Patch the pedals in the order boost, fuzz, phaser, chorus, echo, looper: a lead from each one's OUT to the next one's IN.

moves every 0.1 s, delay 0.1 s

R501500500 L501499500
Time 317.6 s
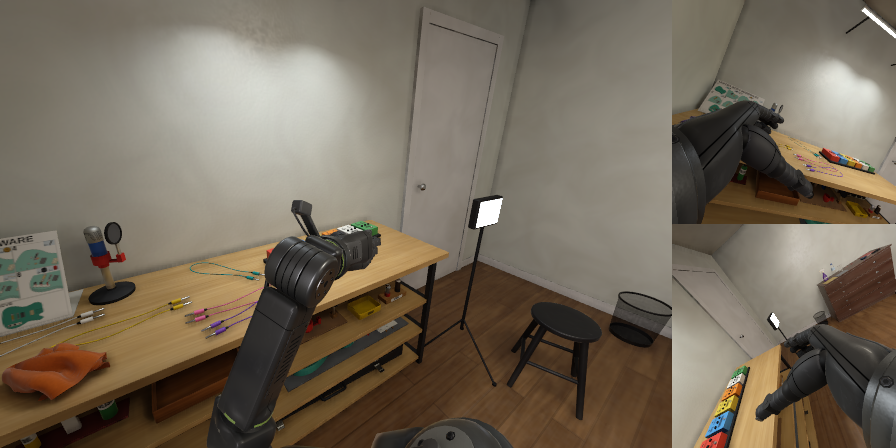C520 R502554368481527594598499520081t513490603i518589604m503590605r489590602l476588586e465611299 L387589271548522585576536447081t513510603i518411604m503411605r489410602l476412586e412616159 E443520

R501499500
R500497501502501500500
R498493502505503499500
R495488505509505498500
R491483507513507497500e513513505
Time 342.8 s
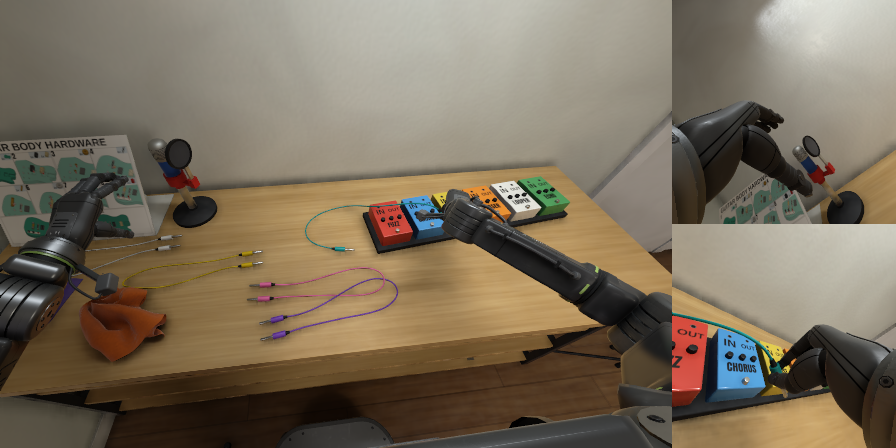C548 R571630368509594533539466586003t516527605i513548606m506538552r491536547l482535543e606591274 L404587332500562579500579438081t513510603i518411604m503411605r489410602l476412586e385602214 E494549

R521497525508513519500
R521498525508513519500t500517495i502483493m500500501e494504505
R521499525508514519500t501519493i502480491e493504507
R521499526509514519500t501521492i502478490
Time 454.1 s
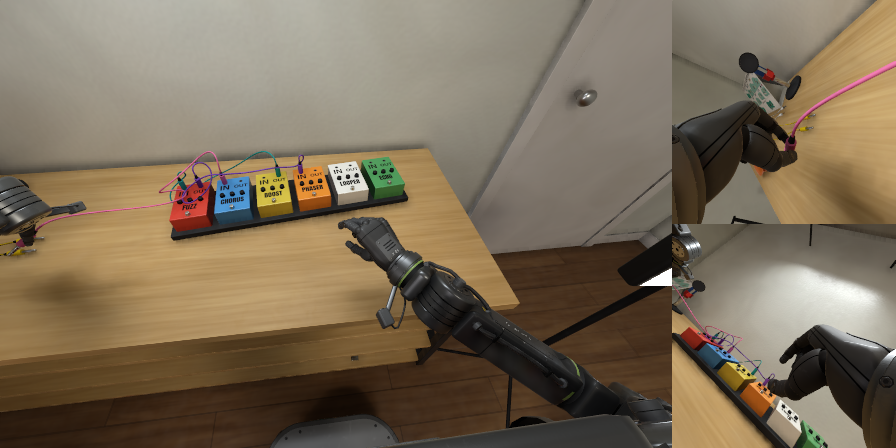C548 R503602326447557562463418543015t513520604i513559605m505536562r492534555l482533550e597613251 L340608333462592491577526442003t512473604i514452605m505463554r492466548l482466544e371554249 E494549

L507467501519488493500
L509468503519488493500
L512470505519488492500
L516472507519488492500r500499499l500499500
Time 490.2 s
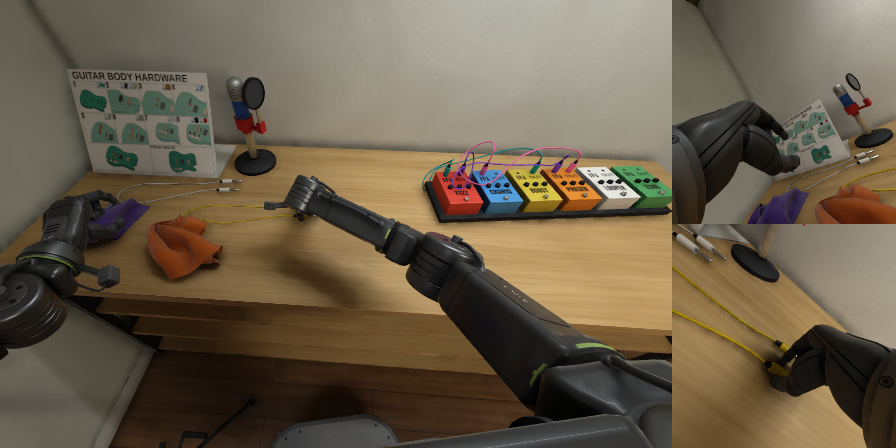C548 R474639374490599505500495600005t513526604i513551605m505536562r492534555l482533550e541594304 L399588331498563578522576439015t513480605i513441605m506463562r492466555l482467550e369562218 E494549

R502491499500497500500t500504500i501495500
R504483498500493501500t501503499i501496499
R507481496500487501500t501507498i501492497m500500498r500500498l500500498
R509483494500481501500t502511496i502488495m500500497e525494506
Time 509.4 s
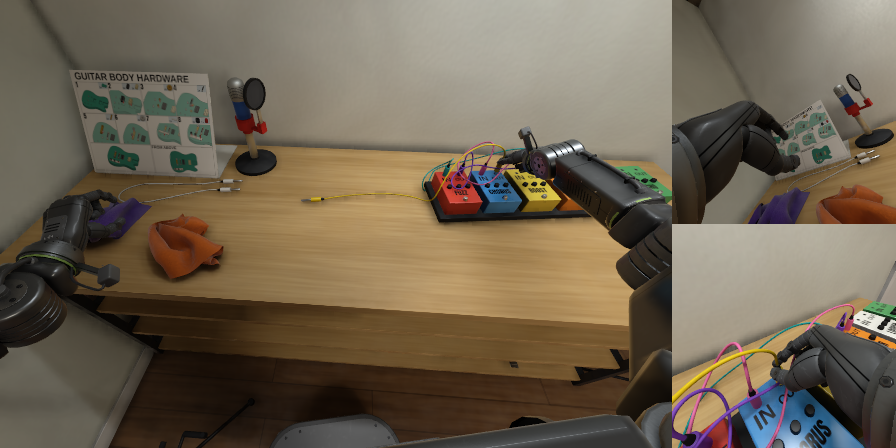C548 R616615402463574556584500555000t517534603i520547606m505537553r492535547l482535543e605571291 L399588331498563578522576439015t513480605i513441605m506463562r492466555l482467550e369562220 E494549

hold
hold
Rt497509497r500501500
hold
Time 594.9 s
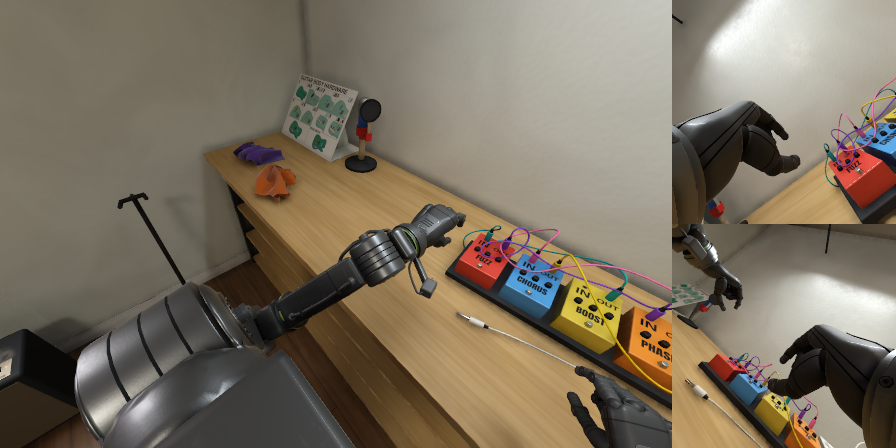C541 R581605276523557579517418555015t513520605i513559605m505536562r492534555l482532550e601583163 L560592342564564542446577465015t513480604i513441605m506463562r491466555l482467550e458624308 E551541

hold
hold
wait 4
R499497500 L499497500
R499492500e500492501 L499491500e501492500
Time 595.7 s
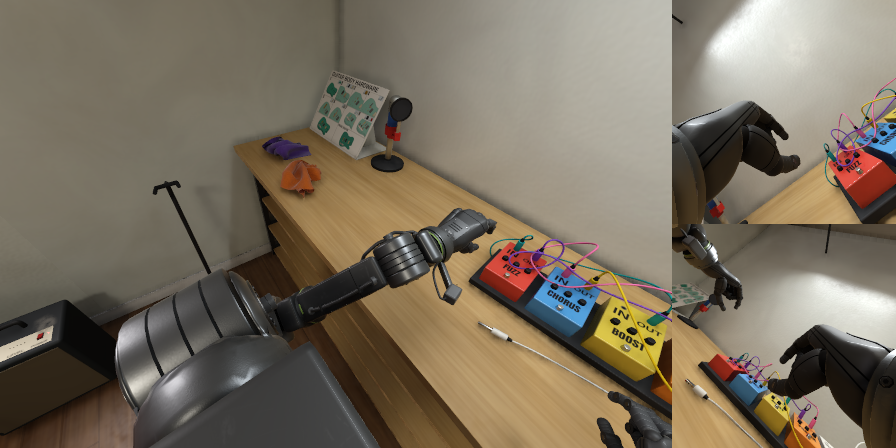C541 R584605270528557577520418554015t513520605i513559605m505536562r492534555l482532550e596583156 L567592338567564538444577468015t513480604i513441605m506463562r491466555l482467550e463624311 E554542

R499484500e500484501 L499484500e501485499
R499477499e500476500 L499476499e501477499
R499470499e501472500 L499471499e502473501
R499466499e501470500 L499466499e504471504
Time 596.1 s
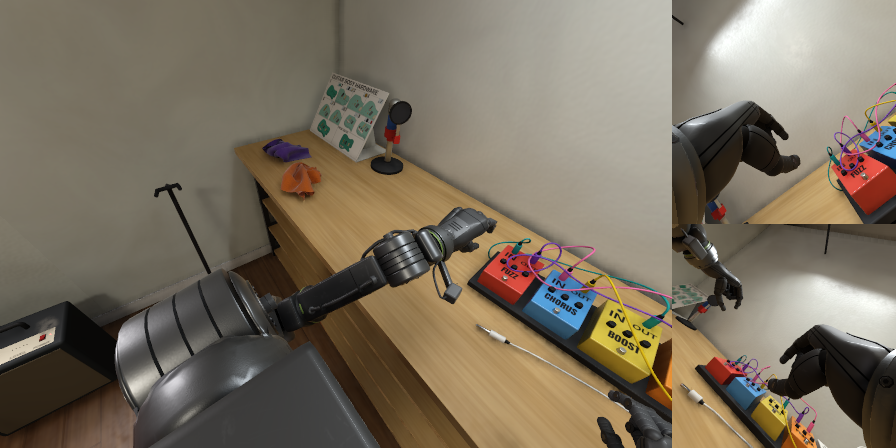C541 R584604270528557577520418554015t513520605i513559605m505536562r492534555l482532550e596583156 L567591338567564538444577468015t513480604i513441605m506463562r491466555l482467550e463624311 E554542

R499467500e501471500 L499468499e503472503
R499472500e500473500 L499472500e501473501
R499474500e500474500 L499474500e500473500
R499474499e500474500 L499473500e500473500
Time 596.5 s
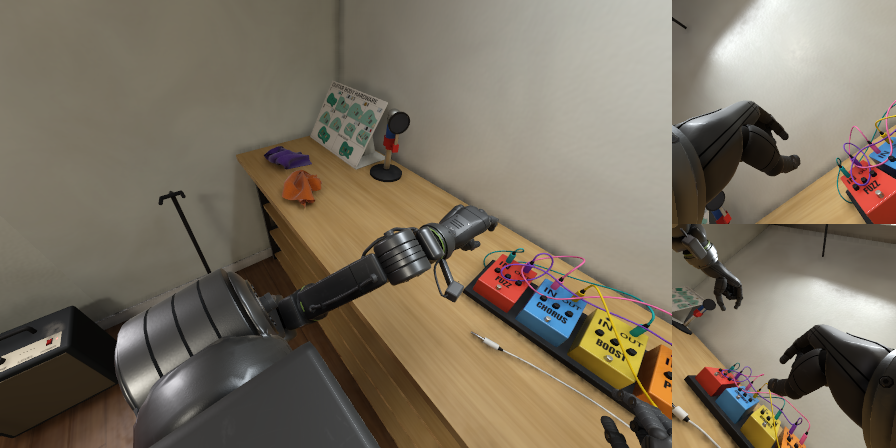C541 R584603270528557577520418554015t513520605i513559605m505536562r492534555l482532550e597581156 L567590338567564538444577468015t513480604i513441605m506463562r491466555l482467550e464623311 E554542

R499472499e500473500 L499472499e501473500
R499472499e500473500 L499472499e501473500
R499472500e500473501 L499472499e501473500
R499473500e500473501 L499473500e501473500
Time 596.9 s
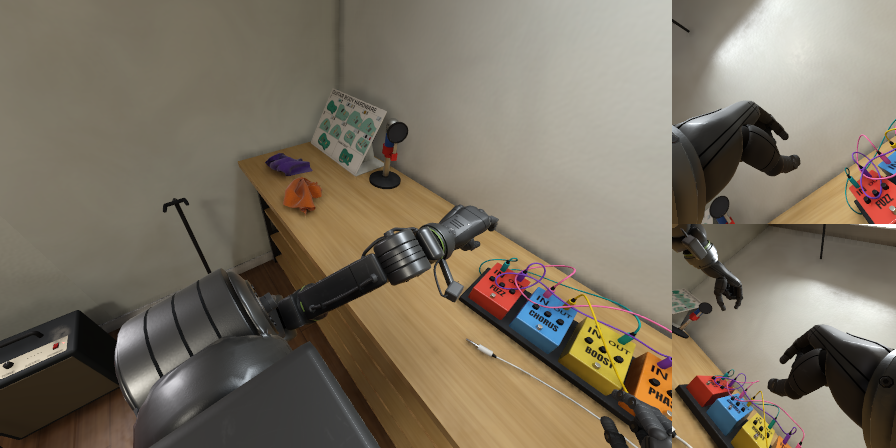C541 R584603270528557577520418554015t513520605i513559605m505536562r492534555l482532550e597582156 L567590338567564538444577468015t513480604i513441605m506463562r491466555l482467550e464624312 E554542

R499474500e500474501 L499473500e500473500
R499474499e500474500 L499474500e500473500
R499473499e500474500 L499473499e500473500
R499473499e500473500 L499473499e500473500
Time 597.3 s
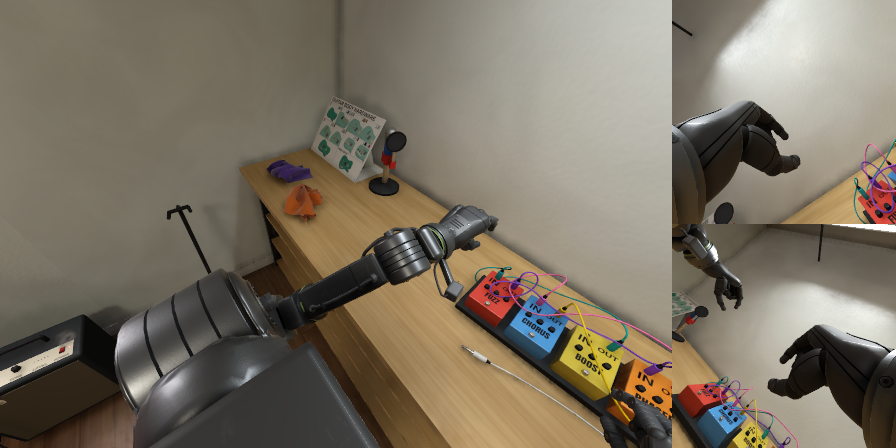C541 R584603270528557577520418554015t513520605i513559605m505536562r492534555l482532550e597582156 L567590338567564538444577468015t513480604i513441605m506463562r491466555l482467550e464624312 E554542

R499474500e500474501 L499474499e500473499
R499479500e500475501 L499479500e498475496
R499485500e499482501 L499486500e498482496
hold
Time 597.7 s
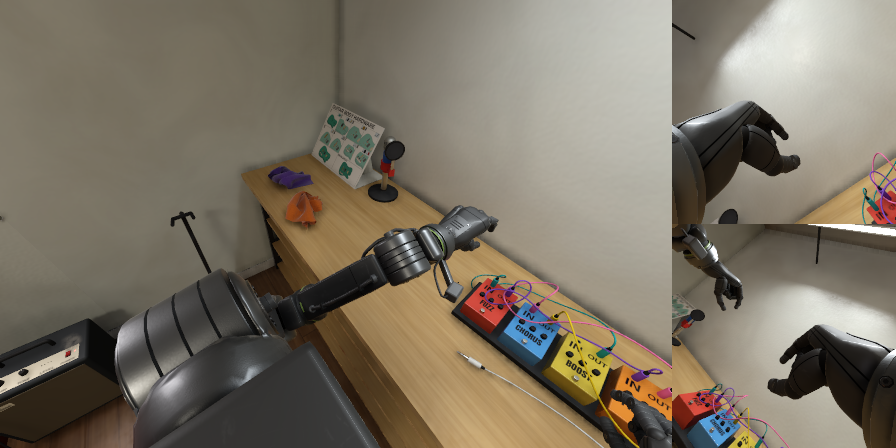C541 R584604271528557577520418554015t513520605i513559605m505536562r492534555l482532550e597582156 L567591338567564538444577469015t513480604i513441605m506463562r491466555l482467550e463624311 E554542

R499497499
L499498499
hold
hold
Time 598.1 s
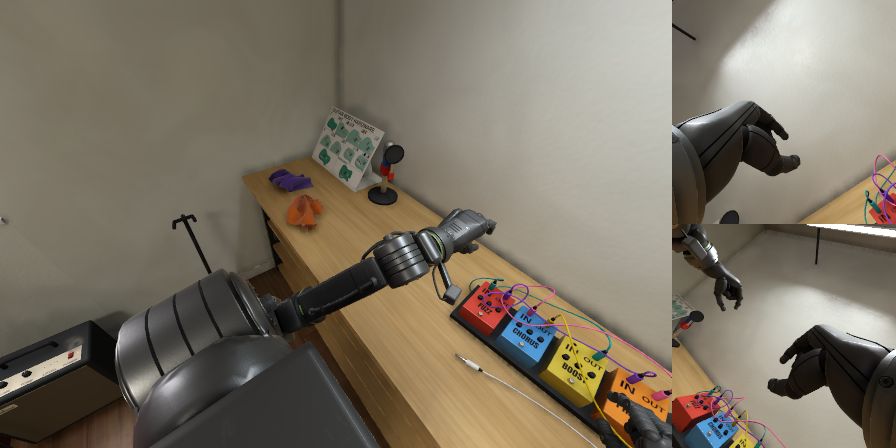C541 R584605270528557577520418554015t513520605i513559605m505536562r492534555l482532550e596583156 L567592338567564538444577468015t513480604i513441605m506463562r491466555l482467550e463624310 E554542

hold
B500499498
B499494488
B497486473
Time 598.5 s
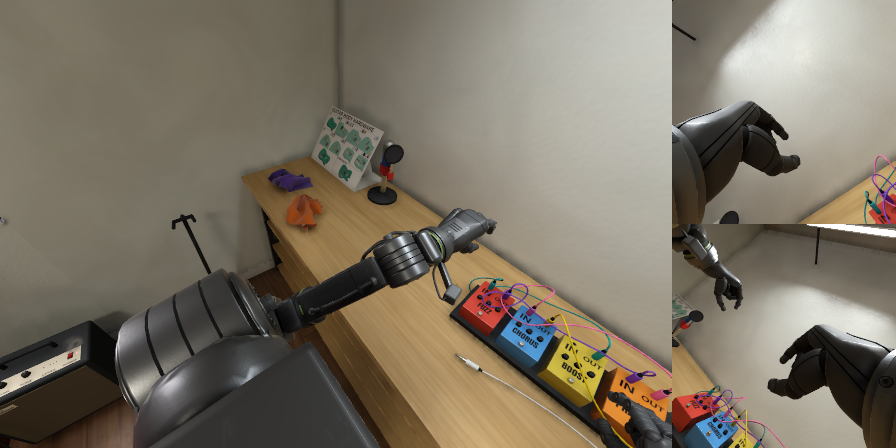C541 R584605270528557577520418554015t513520605i513559605m505536562r492534555l482532550e597583156 L567592338567564538444577468015t513480604i513441605m506463562r491466555l482467550e463624310 E554542

B495478456
B494472443
B493467434
B492464429
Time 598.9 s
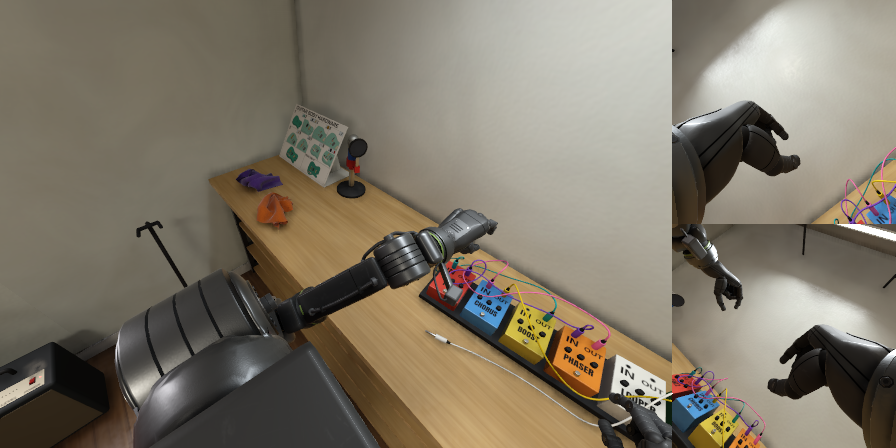C541 R584605270528557577520418554015t513520605i513559605m505536562r492534555l482532550e597583159 L567592337567564538444577468015t513480604i513441605m506463562r491466555l482467550e460624310 E554542

B492463427
B492465430
B493469438
B495475449
